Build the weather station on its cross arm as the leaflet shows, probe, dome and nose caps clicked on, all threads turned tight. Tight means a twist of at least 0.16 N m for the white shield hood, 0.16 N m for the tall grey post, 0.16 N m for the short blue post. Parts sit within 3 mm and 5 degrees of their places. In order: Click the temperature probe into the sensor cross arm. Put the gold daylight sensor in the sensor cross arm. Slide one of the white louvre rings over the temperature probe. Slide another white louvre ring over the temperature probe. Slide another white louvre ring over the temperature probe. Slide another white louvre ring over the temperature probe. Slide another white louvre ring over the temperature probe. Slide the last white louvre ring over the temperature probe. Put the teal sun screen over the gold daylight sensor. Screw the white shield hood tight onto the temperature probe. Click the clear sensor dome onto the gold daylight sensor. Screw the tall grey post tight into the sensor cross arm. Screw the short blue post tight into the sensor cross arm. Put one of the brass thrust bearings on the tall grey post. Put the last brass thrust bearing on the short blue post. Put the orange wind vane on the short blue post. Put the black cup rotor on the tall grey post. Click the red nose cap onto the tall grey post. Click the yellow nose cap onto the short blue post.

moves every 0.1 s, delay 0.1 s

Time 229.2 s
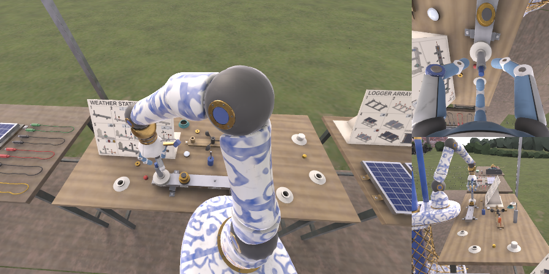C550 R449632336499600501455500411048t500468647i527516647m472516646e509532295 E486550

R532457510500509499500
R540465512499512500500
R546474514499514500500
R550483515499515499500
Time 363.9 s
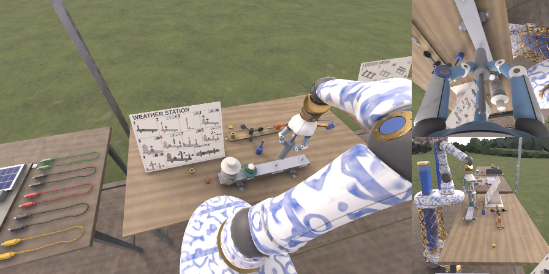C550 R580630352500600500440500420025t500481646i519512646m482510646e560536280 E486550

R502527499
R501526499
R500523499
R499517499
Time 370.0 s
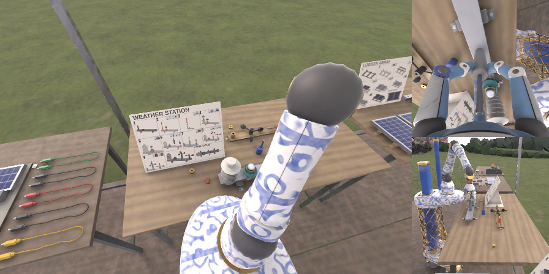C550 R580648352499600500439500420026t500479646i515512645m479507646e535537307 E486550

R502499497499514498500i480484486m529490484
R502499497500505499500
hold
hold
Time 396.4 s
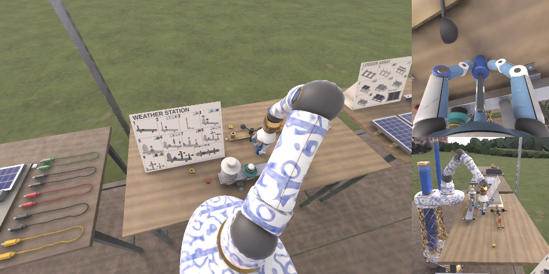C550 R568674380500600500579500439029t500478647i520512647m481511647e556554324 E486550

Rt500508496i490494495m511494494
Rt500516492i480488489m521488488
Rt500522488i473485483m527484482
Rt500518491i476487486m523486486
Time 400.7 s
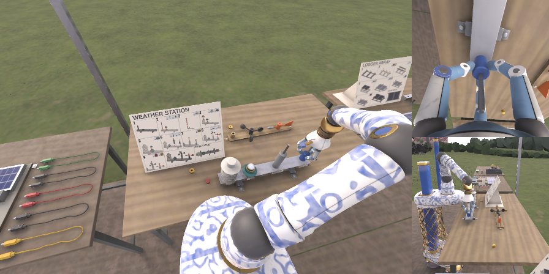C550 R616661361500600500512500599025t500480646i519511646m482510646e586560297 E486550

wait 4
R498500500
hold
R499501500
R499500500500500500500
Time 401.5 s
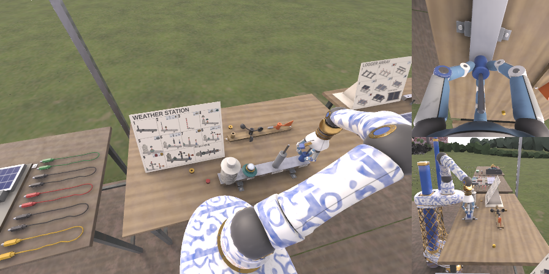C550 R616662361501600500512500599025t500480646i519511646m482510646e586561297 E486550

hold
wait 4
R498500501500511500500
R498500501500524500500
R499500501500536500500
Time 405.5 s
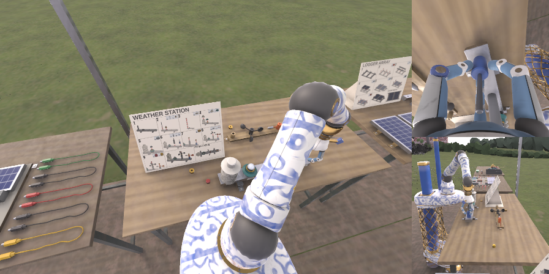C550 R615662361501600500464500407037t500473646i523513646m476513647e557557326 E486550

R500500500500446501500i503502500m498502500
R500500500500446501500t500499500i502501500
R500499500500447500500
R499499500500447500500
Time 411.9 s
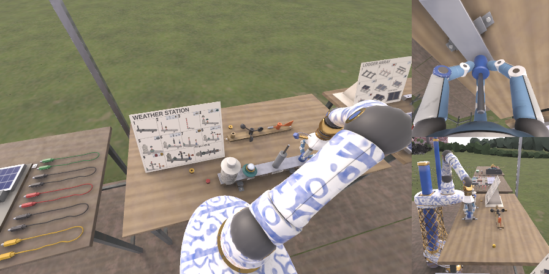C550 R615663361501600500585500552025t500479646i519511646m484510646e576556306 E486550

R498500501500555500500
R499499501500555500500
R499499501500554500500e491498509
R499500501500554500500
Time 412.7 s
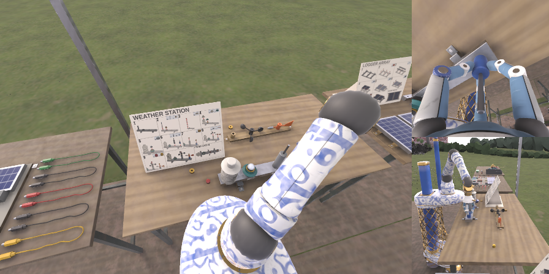C550 R615663361500600500545500411025t500479646i519511646m484510646e567555316 E486550

R501500500500555500500
R501499500500555500500
R501499500500555499500
R501500499500555499500
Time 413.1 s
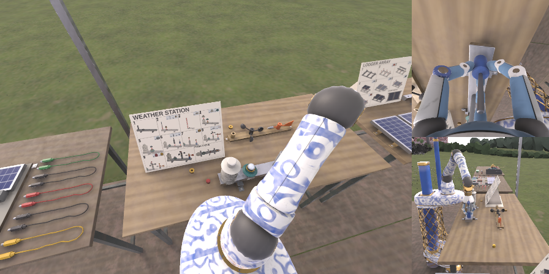C550 R615662361500600500464500407025t500479646i519511646m483510646e562555320 E486550

R501500499500553500500e483506519
R501500498499545500500e477510525
R501500497498537500500e468520535
R501501496499533500500e457539549
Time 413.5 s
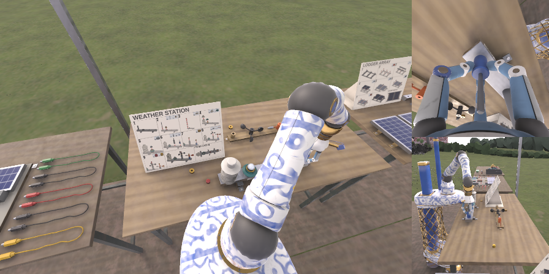C550 R615663362499600500413500451025t500479646i518511646m483509646e552560331 E486550

R501499498500523499500e462540542
R501498499499509498500i477484485
hold
hold
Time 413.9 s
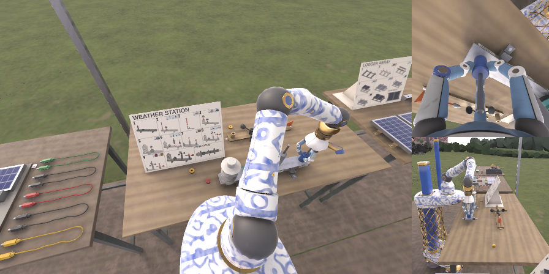C550 R615663362500600500404500471025t500479646i518511646m483509646e542571342 E486550

R500500500500500500500
hold
Rt500520490i476483484m525485484
hold
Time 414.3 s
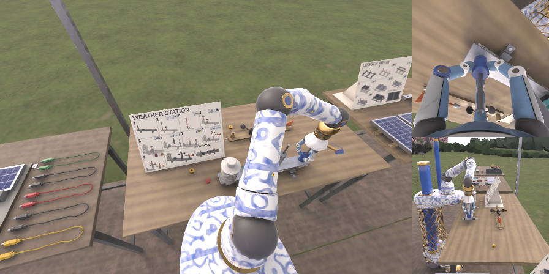C550 R615663362500600500404500471025t500479646i518511646m483509646e542571342 E486550

R500500500500500500500
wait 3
R501499499500499500500t500519491i478484486m522487486
R502498498500498500500t500509497i490492495m511494495
R502498498499496500500t500499500i500500501m501500500
R501499498499494500500i501500500m500501500
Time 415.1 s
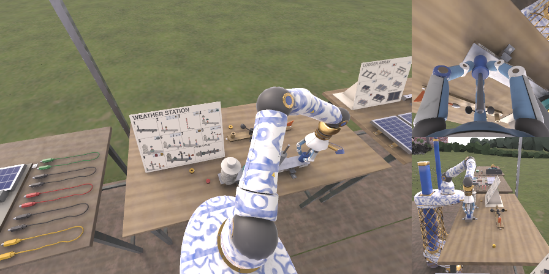C550 R615663362500600500405500468027t500478646i518512647m482510647e543570342 E486550

R501499499500485500500t500498499i502500499m500501499
R501499499500474500500t500498499i502500499m500501499
R500500499500462500500t500496500i503501500m499502499
R500500499500452500500t500495500i506503500m495504499
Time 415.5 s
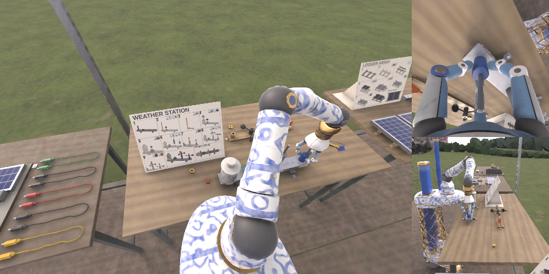C550 R615663361500600500424500435033t500475646i521513646m479511646e544568340 E486550

R500500499499448500500t500495501m494505500
R500500500499448500500
R499500501500448501500m498501500
R500499500500448501500
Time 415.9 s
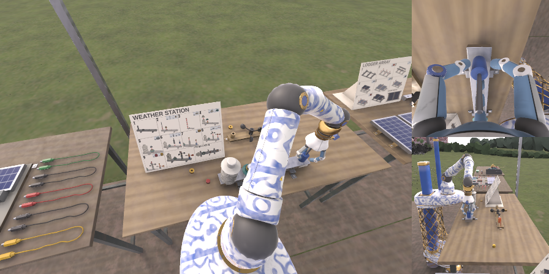C550 R615663361500600500492500400044t500470647i526515646m473516646e548563335 E486550

R500499500500448500500m501499500
R500500500500448500500
R500500500499447501500
R500500500499447501500
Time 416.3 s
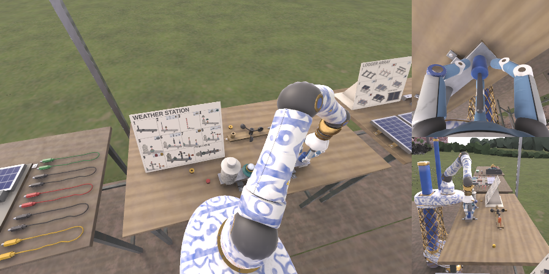C550 R615663361500600500566499425044t500470647i526515646m474515646e553560331 E486550

R500500500500448500500
R499500500500448500500
R499499500500448501500
R500499500500448501500
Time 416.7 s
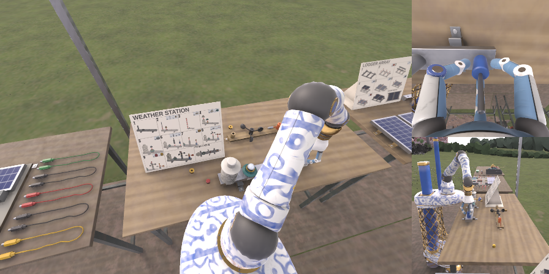C550 R615663361501600500600499494044t500470647i526515646m474515646e557557326 E486550

R500500500500448501500
R500500500500448500500
R500500500500448500500
R500500500499448500500
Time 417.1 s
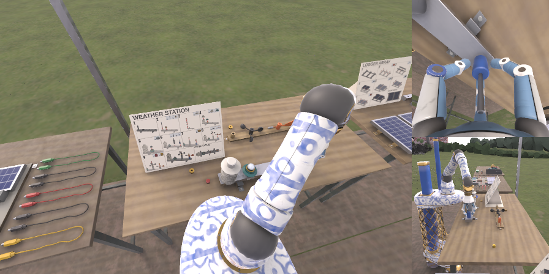C550 R615663361501600500574499567044t500470647i526515646m474515646e562555321 E486550

R500500500500447500500
R500500500500448501500
R500499500500448501500
R500500500500448500500
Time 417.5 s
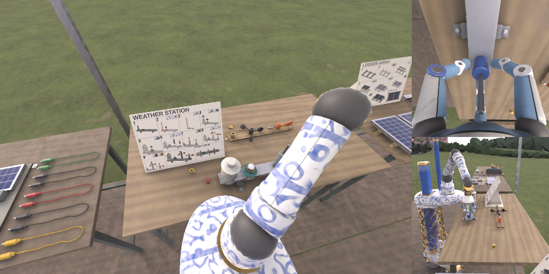C550 R615663361500600500504500600044t500470647i526515646m474515646e567555316 E486550

R499500500500448500500
R499500500500448500500
R500500500500447500500
R500500500500448500500
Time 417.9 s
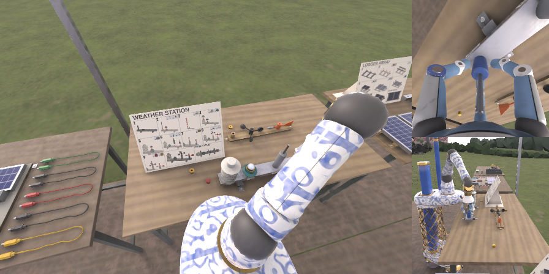C550 R615663361501600500432500573044t500470647i526515646m474515646e571555311 E486550

R500499500500448500500
R500499500500448500500
R500500500500448500500
R500500500500448500500
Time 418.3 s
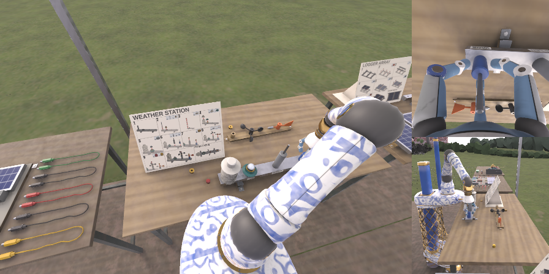C550 R615663361501600500400501503044t500470647i526515646m474515646e576556307 E486550

R499500500500448500500
R499500500500448500500
R500500500500448500500
R500500500500449501500e519510482
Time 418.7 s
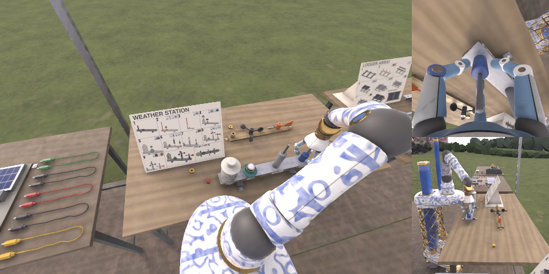C550 R615663361501600500428500431044t500470647i526515646m474515646e580557302 E486550

R498501500500458501500e533522470
R500500500501471500500e539532463
R502498500501485500500e526525474
R501498501501495500500
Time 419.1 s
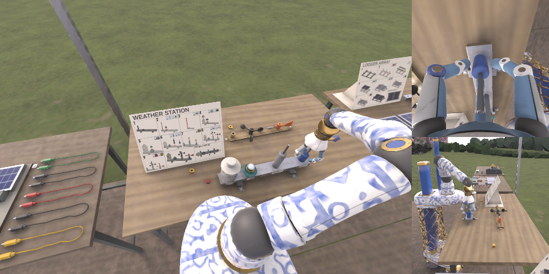C550 R615663361501600500467500406044t500470647i526515646m474515646e593568291 E486550

hold
hold
R500500499500501500500t500503500i498499500m502499500
Rt500505500i497498500m504498500
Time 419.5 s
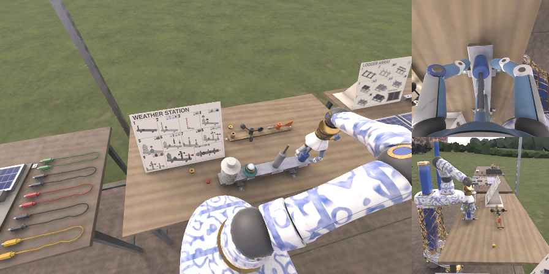C550 R615663361501600500467500405043t500471647i526515646m475514646e594568290 E486550

R500500500500502500500t500505500i497498500
Rt500505500i497498500m504498500
R500500500500501500500t500505500i497498500m504498500
R499500500500502500500t500505500i497498500
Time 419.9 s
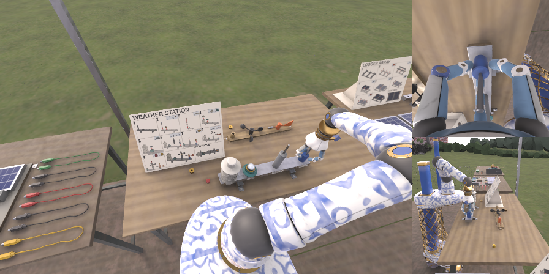C550 R615663361501600500466500406032t500477647i522513646m479512646e594568290 E486550

R499500500500503500500t500500499i496498501m504498501
R500500500500505500500t500499499i496498500
R500500500500513500500i501500500m504498500
R500500500500523500500t500506498i494497497m506497497
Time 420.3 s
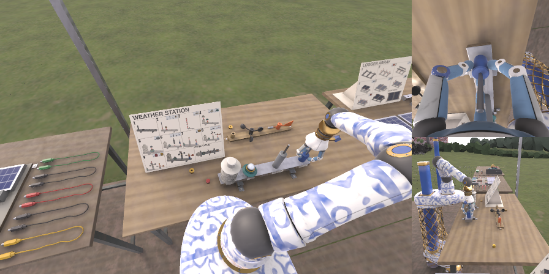C550 R615663361501600500455501410030t500477646i521511647m482511647e593567291 E486550

R500500500500537500500t500514495i484491492m515491491
R500500500500549501500t500517493i480489489m518488488
R500499500499553501500t500517493i480489489m518487489e491492509
R500499500499554500500t500519491i478488487m520486487
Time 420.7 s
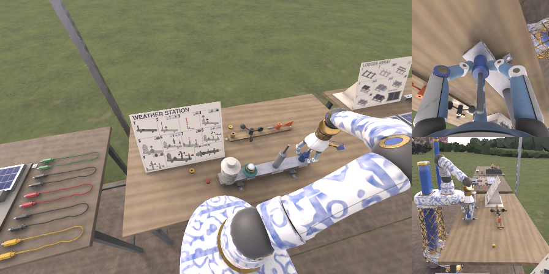C550 R615663361500600500410500457026t500479646i519510646m484511646e589563294 E486550

R500499499499554500500t500521490i476486485m522485485
R499499499500554500500t500522489i475485484m523484484
R499499499500554500500
R499499499500554500500e491494509
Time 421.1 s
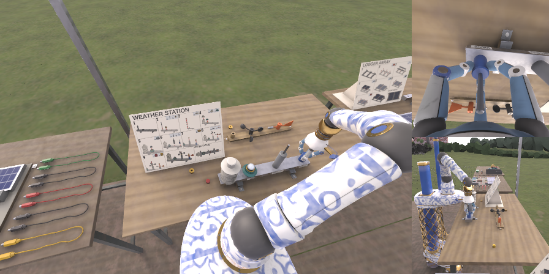C550 R615663362501600500407501537025t500479646i518511646m483510646e584559299 E486550

R499499499499554501500
R499499499500554501500
R499499499500554500500
R499499499500554500500
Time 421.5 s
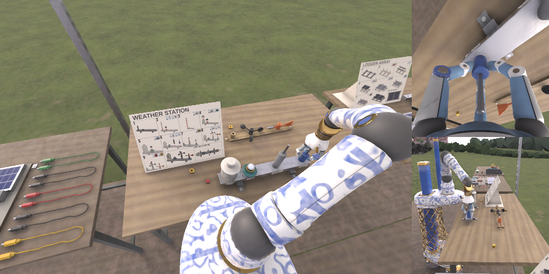C550 R616663361501600500464500593025t500479646i518511646m483510646e579557303 E486550

R499500499500554501500
R498500499500554501500
R498499500500554500500e490497510
R498500500500554500500
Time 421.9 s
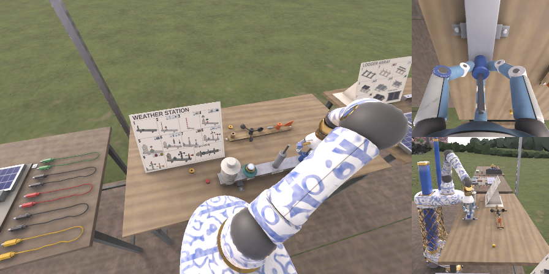C550 R616663361501600500543500590025t500479646i518511646m483511646e575555308 E486550

R499500500500554500500
R499499500500554500500
R499499500500554500500
R499500500500554500500
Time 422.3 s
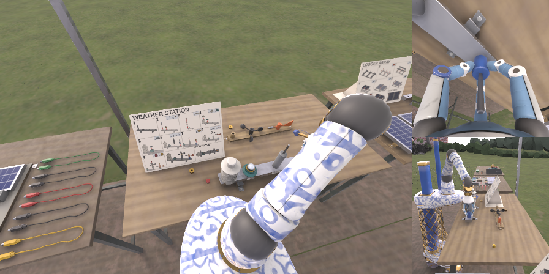C550 R615663361500600500595500530025t500479646i518511646m484511646e570555313 E486550

R499500500500554500500e491500509
R499499500500554500500
R500499500500554500500
R500500501500554499500
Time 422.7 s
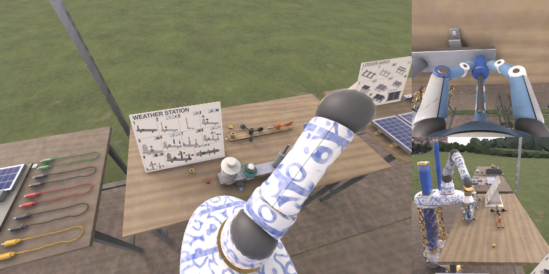C550 R615663361500600500587500451025t500479646i518511646m484511646e565555317 E486550

R500499500500554499500i476484485m523485485
R500499500500554499500
R501500500500554499500
R501499500500554499500e491503510
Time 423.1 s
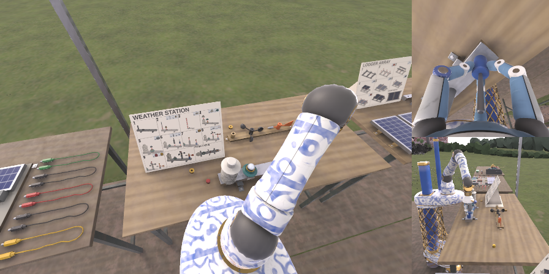C550 R615663361500600500523500403025t500479646i518511646m484511646e560556323 E486550

R501499500500554500500
R501499500500554500500
R501499499500554499500
R501499499500552499500
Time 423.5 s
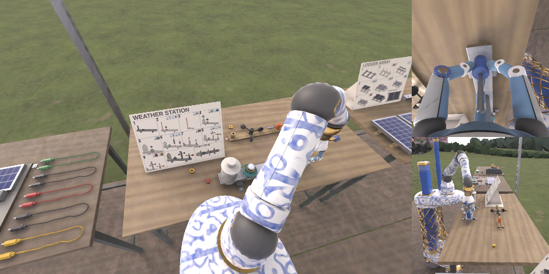C550 R615663362500600501445501417025t500479646i518511646m484511646e556558327 E486550

R501499499500544500500e488508514
R501500498499537500500e482515521
R501501496498533500500e468533538
R501499498499523499500e468537537
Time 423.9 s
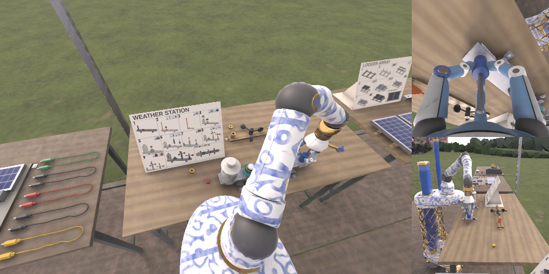C550 R615663362500600500407500463025t500479646i517511646m483510646e547566337 E486550

R501498499500509499500t500523488i478484486m524486485
hold
Rt500519491i481485488m520487488
R500500500500500500500t500522489i478483485m523485485
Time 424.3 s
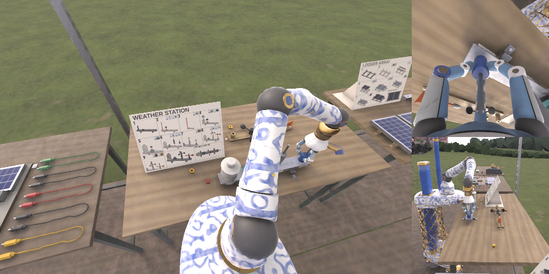C550 R615663362500600501404500471025t500479646i518511646m483511646e543570342 E486550

Ri477483485m524485485
Rt500522488m523485485
hold
hold
R501499499500499500500t500513494i487490493m514491493
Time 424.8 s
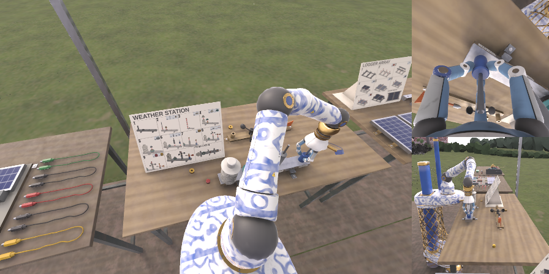C550 R615663362500600501404500471025t500479646i518511646m483511646e543570342 E486550

R501499498499498500500t500501500i499499500m501499500
R501499498499497499500t500499500i501500500m499500500
R501499498500494499500t500499500i501500500m499501500
R501499499500485500500t500498499i502500499m500501499
